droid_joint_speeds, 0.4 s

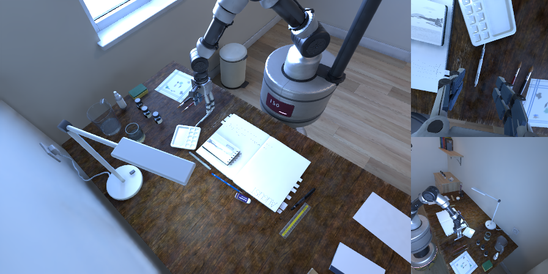R joints 37 38 109 3 31 -39, 400 -274 100, 4 0 -100, -1 -100 0, 69. Torso joints 22. Camera 884 284 948, -34 -42 -84, -67 74 -10

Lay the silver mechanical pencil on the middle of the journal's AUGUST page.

[-0.01, 0.08, -0.04, 0.00, -0.04, 0.00, 0.52, 0.000]
